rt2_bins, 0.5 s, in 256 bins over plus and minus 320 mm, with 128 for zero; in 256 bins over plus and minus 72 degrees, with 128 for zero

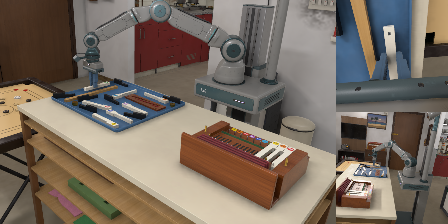R 502 -510 37, 0 -1 -100, 0 -100 1, 16. Base. Camera 1388 765 551, -69 -60 -39, -67 74 4

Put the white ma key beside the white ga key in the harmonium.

0 132 171 143 128 128 128 255 128 128 128
